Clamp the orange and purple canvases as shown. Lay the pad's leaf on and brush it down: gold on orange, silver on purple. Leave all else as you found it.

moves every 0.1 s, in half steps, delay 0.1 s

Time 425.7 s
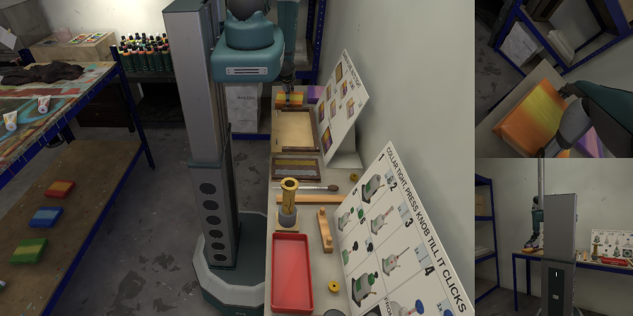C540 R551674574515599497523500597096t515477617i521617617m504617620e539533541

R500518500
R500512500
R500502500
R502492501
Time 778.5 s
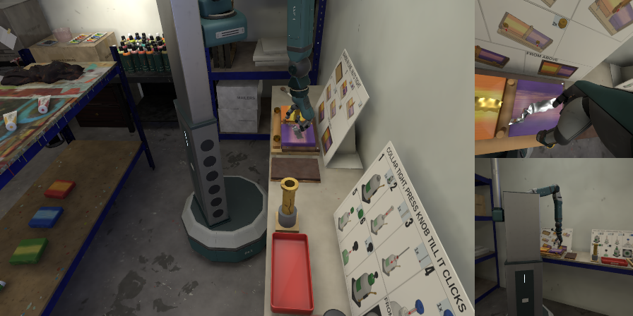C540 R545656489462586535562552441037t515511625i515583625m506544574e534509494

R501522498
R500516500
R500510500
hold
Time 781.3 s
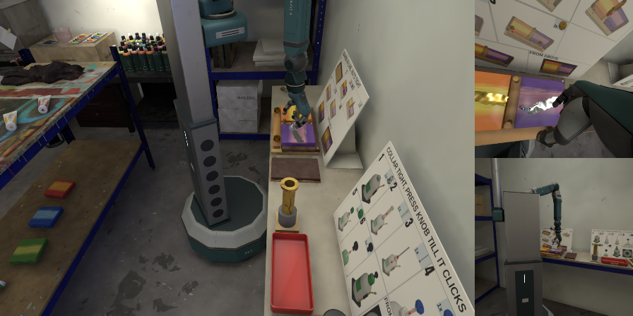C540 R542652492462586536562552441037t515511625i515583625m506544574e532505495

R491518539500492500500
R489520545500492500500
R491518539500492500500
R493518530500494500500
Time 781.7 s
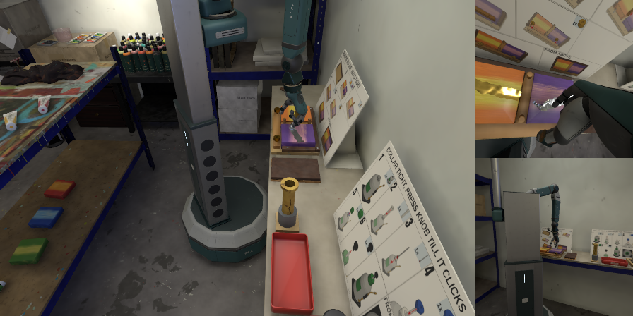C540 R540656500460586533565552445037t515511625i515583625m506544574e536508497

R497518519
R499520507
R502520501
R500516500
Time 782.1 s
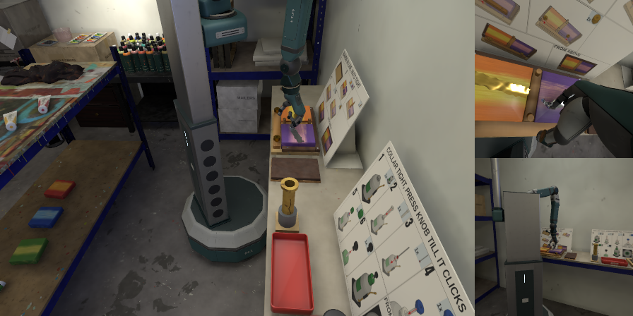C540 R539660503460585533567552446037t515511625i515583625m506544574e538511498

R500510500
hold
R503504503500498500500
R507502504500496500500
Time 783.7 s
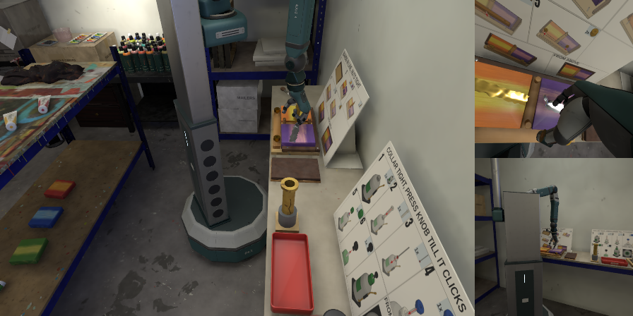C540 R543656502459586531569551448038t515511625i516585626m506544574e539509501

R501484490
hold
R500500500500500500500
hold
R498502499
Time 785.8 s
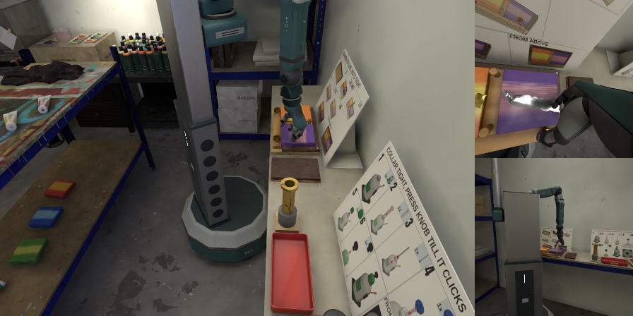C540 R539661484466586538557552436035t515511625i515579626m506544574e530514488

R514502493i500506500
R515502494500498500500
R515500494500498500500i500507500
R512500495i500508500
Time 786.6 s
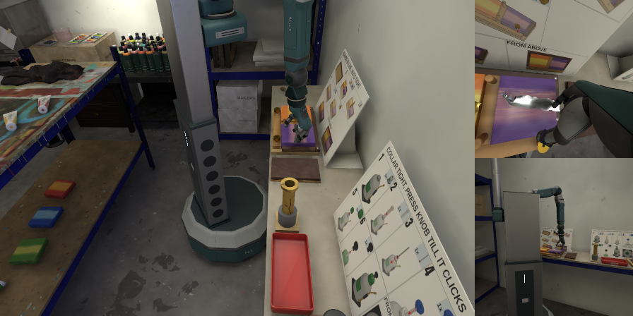C540 R542661483465586538558551437036t515511625i515582625m506544574e531514489

R501476511500498500500i499505499
R501474521500496500500i500497500
R502472535500492500500i501495500
R504472545502488501500
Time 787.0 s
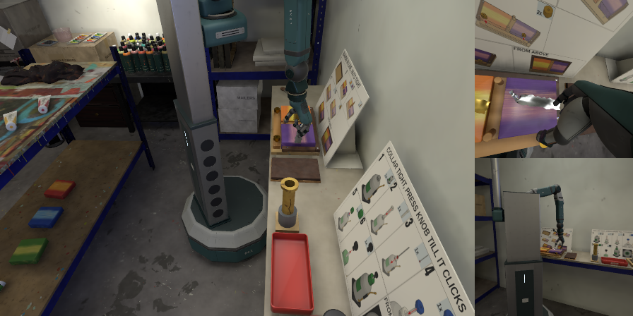C540 R543656485464586537560551438039t515511625i515586625m506544574e531510491

R504476542502490501500i500497500
R502484533500492500500
R500490518
hold
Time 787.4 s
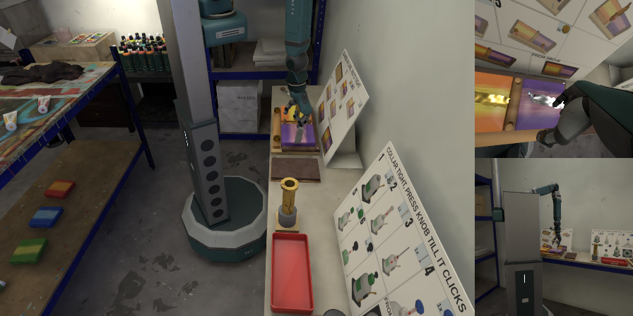C540 R543652493462586534564551443037t515511625i515582625m506544574e533505496

hold
hold
R511502509500496500500
R523504519500490500500
R537508528500486500500
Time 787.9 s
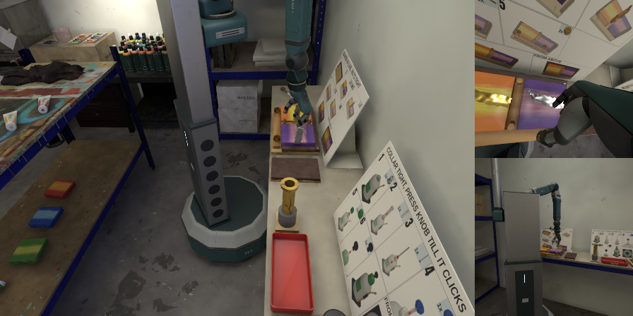C540 R544652494462586534564551443037t515511625i515582625m506544574e534505497

R543510533500484500500
R538512532500486500500
R529514527500488500500
R519520518500492500500
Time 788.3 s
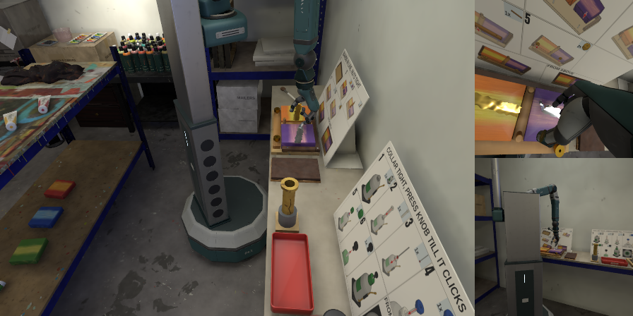C540 R551654500458586530570551450037t515511625i515582625m506544574e540507503

R507524514
R501524508500498500500
R498520509
R494512511500498500500
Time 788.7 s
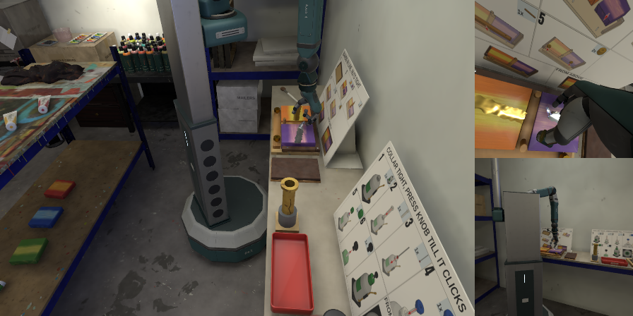C540 R553658502457586528572552453037t515511625i515582625m506544574e543511505

R491504511
R488500511
R488500511
R488500511
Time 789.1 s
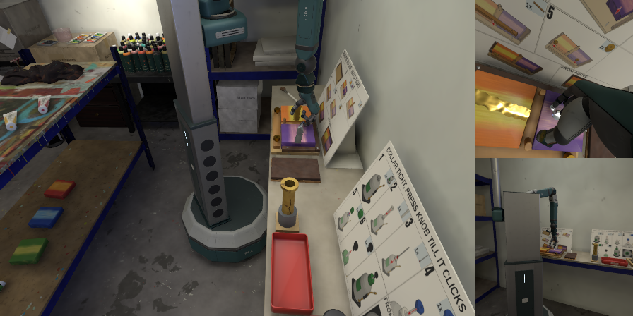C540 R552660505456586528572552454037t515511625i515582625m506544574e544512505

R490500509500498500500
R488500508
R486500507500500500500
R486500507
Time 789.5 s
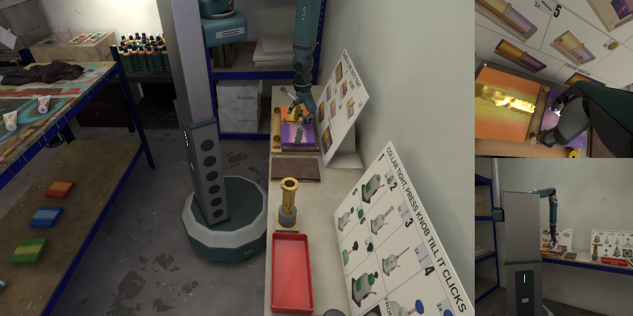C540 R549660507456586527573552455037t515511625i515582625m506544574e544512506

R489498507
R497490500
R504478493500502500500
R503468481500504500500
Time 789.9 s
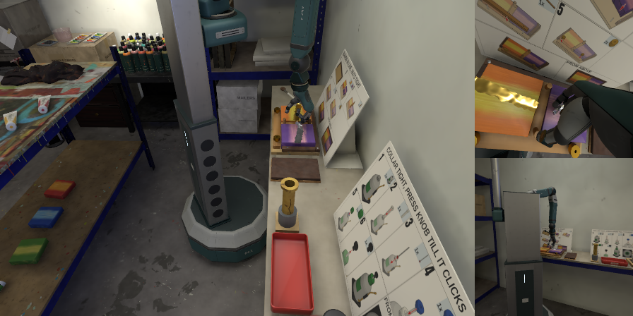C540 R547659508456586527573552454037t515511625i515582625m506544574e544511506

R496468476500508500500
R492474475500508500500
R488482477500508500500
R492490485
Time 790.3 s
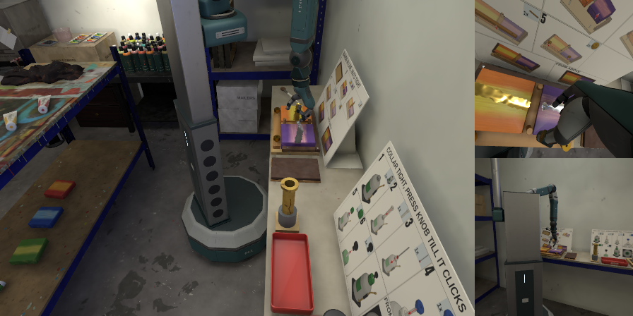C540 R547653503458586529570551451037t515511625i515582625m506544574e540505504

hold
hold
hold
hold
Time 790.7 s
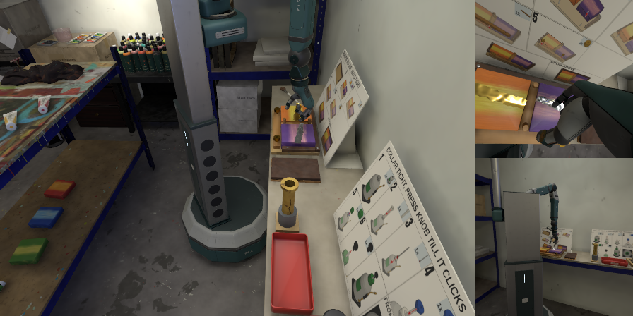C540 R546652502458586530570551450037t515511625i515582625m506544574e538504503

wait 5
Rt500499500i500502500
Rt500492501i500507501
Rt500484500i500516500
Rt500481499i500516500
Rt501488499i501515498
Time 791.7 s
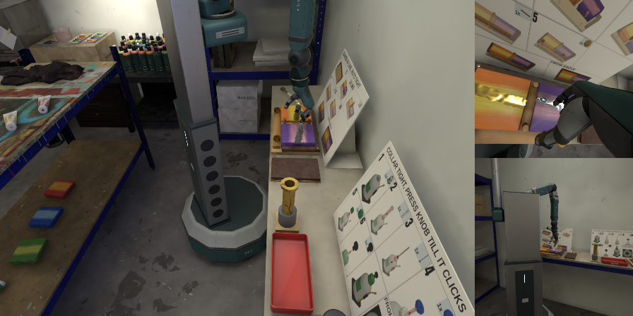C540 R546652502458586530570551450049t515503625i515591626m506544574e538504503

Rt500492498
Rt500496499
hold
hold
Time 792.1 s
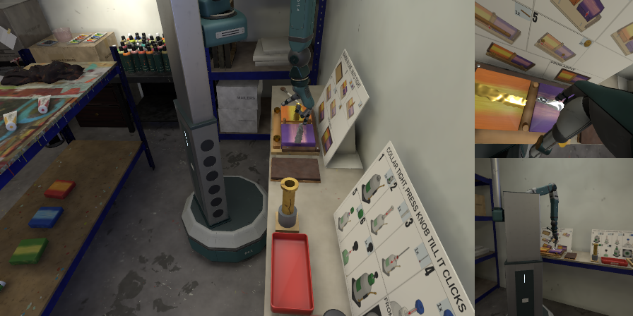C540 R546652502458586530570551450071t515488623i516604624m506544574e538504503

R503498518500498497500t500504501i499496501
R504498539495492493500t500513501i499487501
R506496565493484489500t500513501i500487501
R511496584492478485500t500511500i500491498
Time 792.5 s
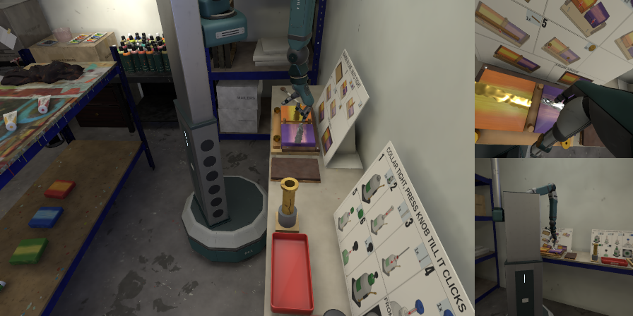C540 R547652507460588527573548451058t515496625i515594626m506544574e540504505

R513496597491474482500t500507497i500491489
R511498603493474481500t500509490i501489482
R508500606494472479500t501512483i501490485
R507502610497472479500i501491492
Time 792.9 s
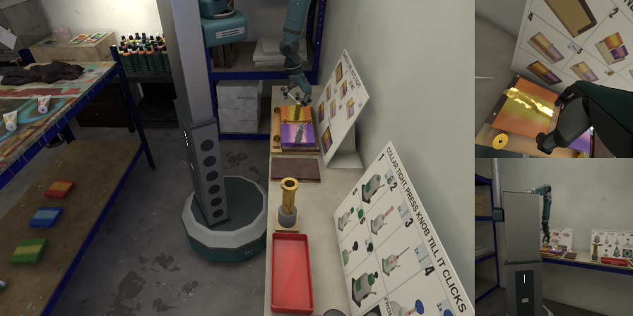C540 R549651525468593515586536464037t516509619i516579612m506544574e547504519

R505506613499472479500t501510491i501490498
R501510615501472480500t501510497i501495500
R496514614504472480500t501510499i501495500
R495516613505472481500t500502499i501496500
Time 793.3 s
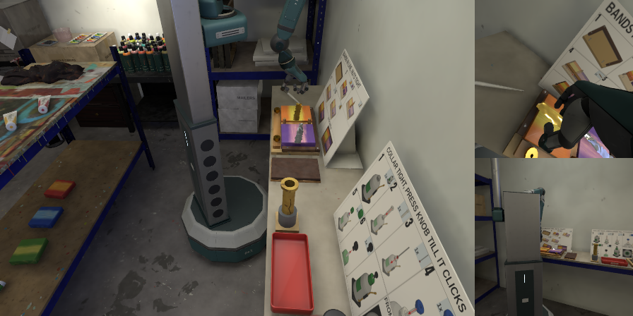C540 R550652547479597509596522483020t517522607i517570608m506544574e555509539

R493518614508472484500i500497500
R493518614510472482500t500500499
R495518613511472483500t500503500
R494518610513474485500t500504500
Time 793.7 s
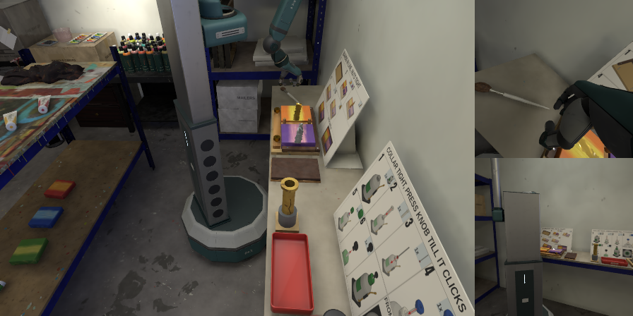C540 R550656569490599510599510504016t517524606i517567608m506544574e557518562

R495522603513476487500t500501500i501497499m500500499
R497528594510478491500t500501500i500499500m501500500
R500534581508480494500i500498499m500500499
R502538569505484497500i499501500m500500501
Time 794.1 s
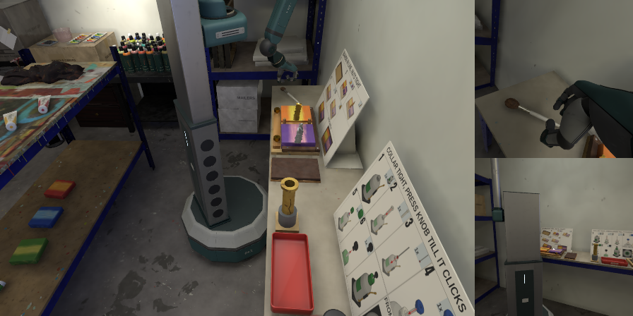C540 R550661589495599516598501521013t517527606i518565607m507544574e553525582

R503542559503486500500i500501500
R504544555500486500500
R503538547500488500500
R502528535501492498500
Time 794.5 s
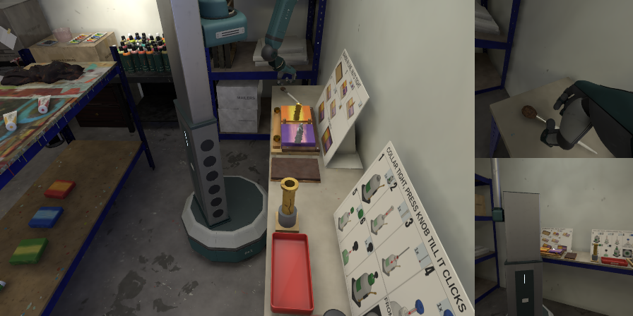C540 R550670601494598517595500531013t517527606i518566607m506544575e549533592

R500514518
hold
R500500500500500500500
hold
R500502500
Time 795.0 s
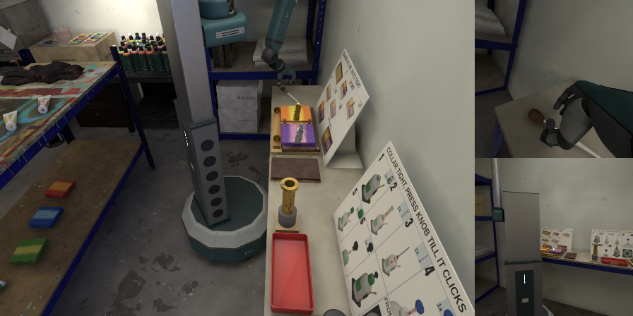C540 R551672604494598517594500534013t517527606i518566607m506544575e548536595

R500516497497498500500
R501532496496494499500
R503538497494494498500
R503536497
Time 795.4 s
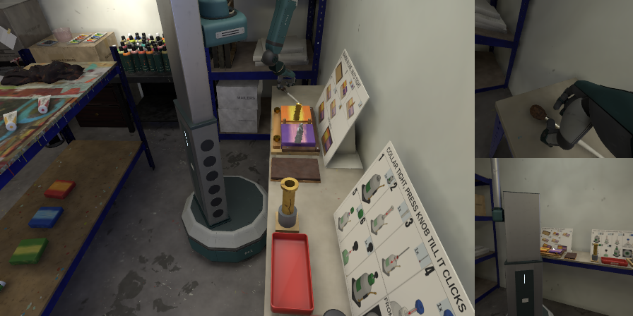C540 R551677604494599515593500536013t517527606i518566607m506544575e548539595

R501530498498498499500
R500524497
hold
hold
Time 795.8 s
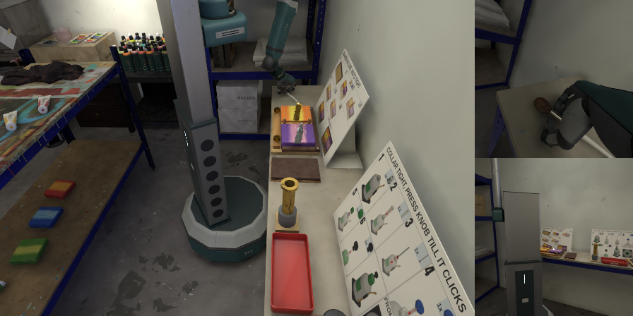C540 R551683603495599514593500537013t517527606i518566607m506544575e548546595

hold
R500500500
Rt500505500i500495500
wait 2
Ri501495500
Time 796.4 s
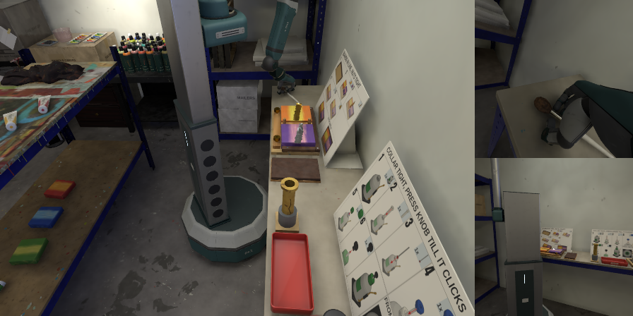C540 R551683603495599514593500537008t517530606i518563608m506544575e548546595

Rt501502500
Ri501495500
Rt500503500i500495500
Rt500503500i500495500
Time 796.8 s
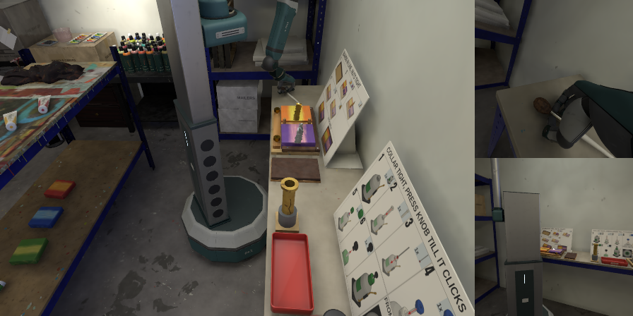C540 R551683603495599514593500537003t518533606i519558608m506544575e548546595

Rt500500499i500499499m500500499
Rt500502498i500498498m500500498
Rt501504497i501496497m500500497
Rm500500497
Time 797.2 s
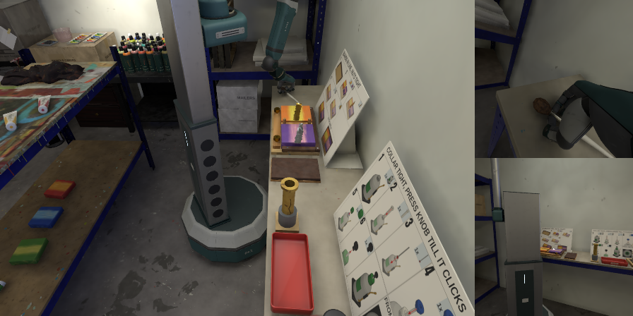C540 R551683603495599514593500537002t518533606i519556608m506544574e548546595

Rt500505498i501494497m500500497
Rm500500497
Rm500500497
Ri501495498m500500497
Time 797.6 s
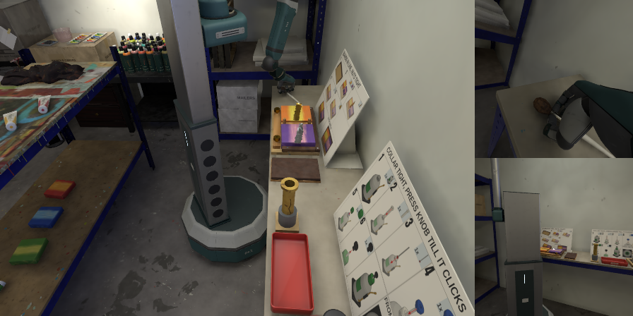C540 R551683603495599514593500537000t518535606i519556607m506544570e548546595

hold
Rm500500497
hold
R500498500m500500497
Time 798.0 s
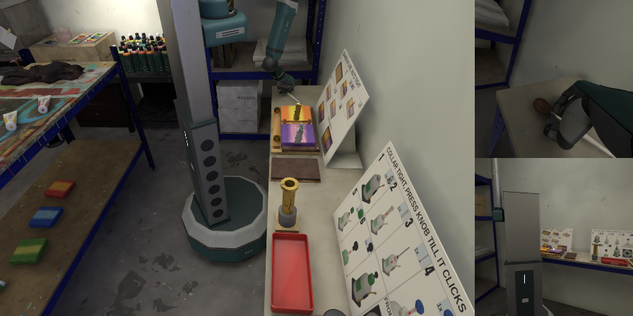C540 R551683603495599514593500537000t518535606i519556608m507544567e548546595

R500492500
R500482500
R500466500t501505498m500501499
R500456500
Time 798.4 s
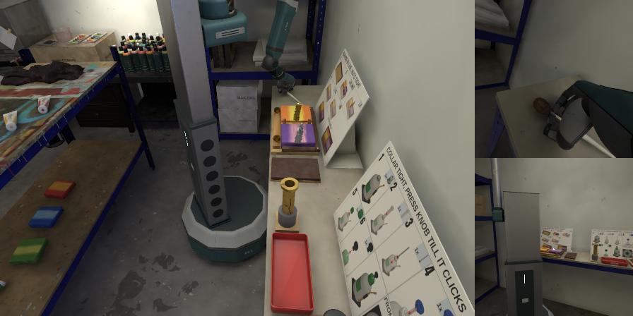C540 R551681603495599514593500537000t518535606i519556608m507544564e548544595

R500456500
R500464500
R500478500
hold
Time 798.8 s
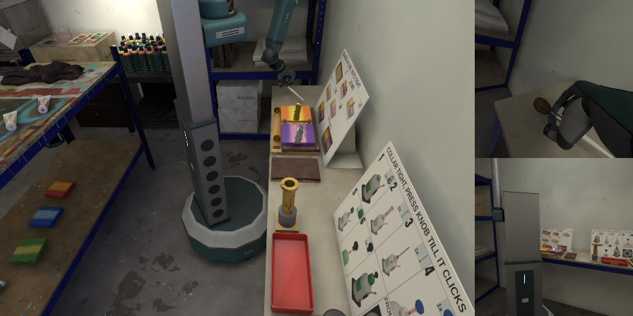C540 R551672603495599514593500537001t518535606i519556608m507545563e548536594

hold
hold
R503488490498500499500
R506474477495498496500
R512458461492498494500
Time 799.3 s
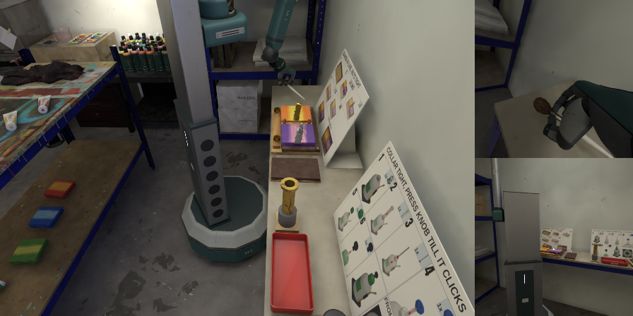C540 R551671603495599513593500537001t518535606i519556608m507545563e548534594

R514448449489496491500
R516442440486496491500
R518442434483496489500
R517456423480492486500
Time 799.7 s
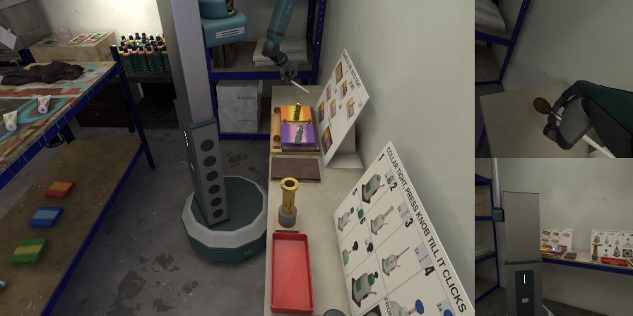C540 R554661593500600506592497539001t518535606i519556608m507545563e551524586

R516472412474490484500
R517486405472490484500
R518494403470490483500
R515498403469490484500
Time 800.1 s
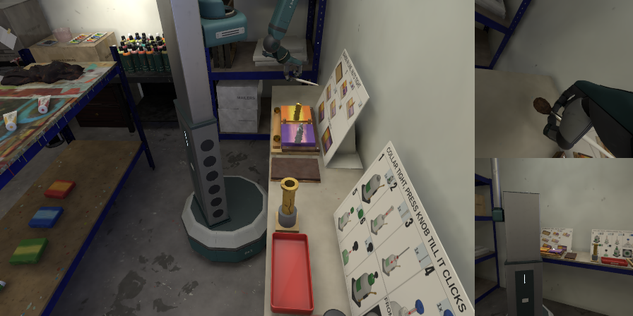C540 R558654575511599490589495546001t518535606i519556608m507545563e555519573

R514502408470492486500
R511508418475496490500
R510514428478498492500
R510518435481500495500
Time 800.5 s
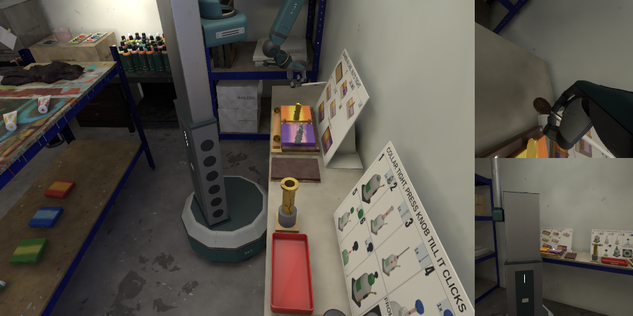C540 R561654557522593471586496551001t518535606i519556608m507545563e559522558

R507520438484502497500
R504522439486504498500
R506522440486504498500
R505520450487502497500
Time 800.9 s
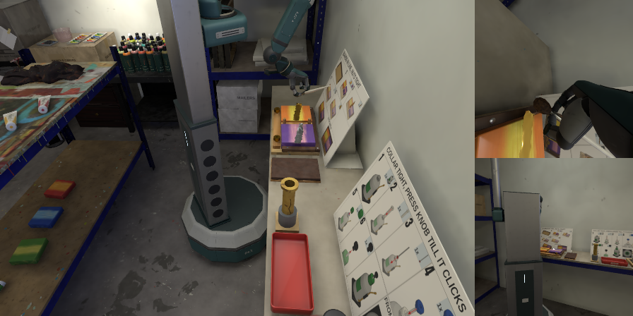C540 R562658544524588460586500551001t518535606i519556608m507545563e561528546

R504514461490502497500
R502508478
R501502490
R500500497499500502500
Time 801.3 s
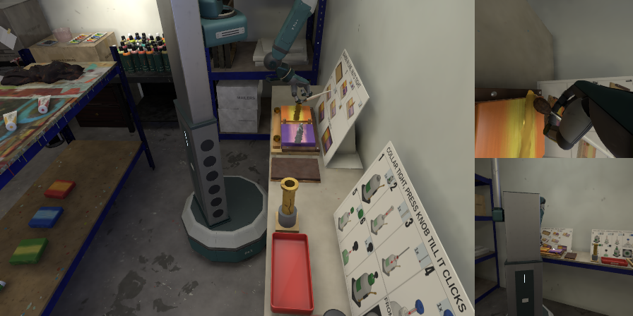C540 R563661536524585453587502549001t518535606i519556608m507545563e561532539

hold
hold
R502506501
R500514503
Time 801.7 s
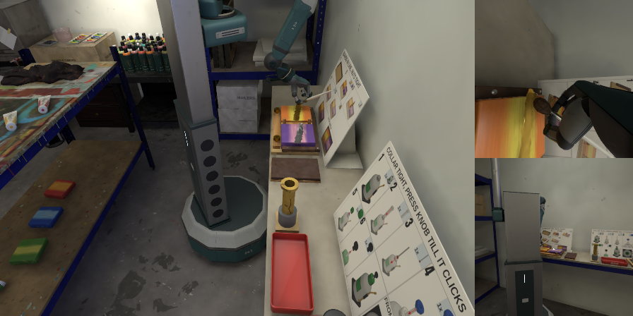C540 R563661535524585453587503549001t518535606i519556608m507545563e561531539

R500518503i501494497
R500518503500500500500
hold
R500502500
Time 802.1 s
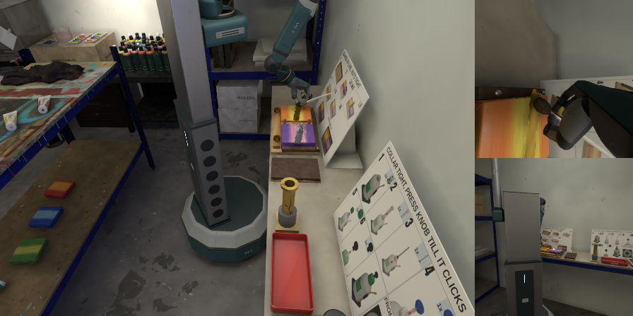C540 R563664536524585453587503550001t518535606i519556608m507545563e561535539

R498488493500502500500
R497480487500504500500
R494486479500506500500
R491500474500508500500
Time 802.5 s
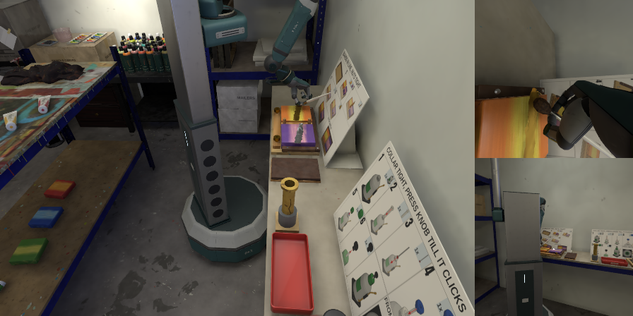C540 R563662534523585453587503548001t518535606i519556608m507545563e561533538

R493512481500506500500
R498518490
R498514499
R500502500
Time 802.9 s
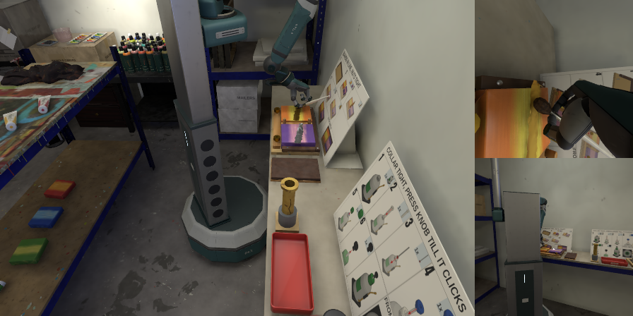C540 R562664531521585452589503545001t518535606i519556608m507545563e560535535

R499488494500502500500
R497480487500504500500
R494486479500508500500
R491500474500510500500
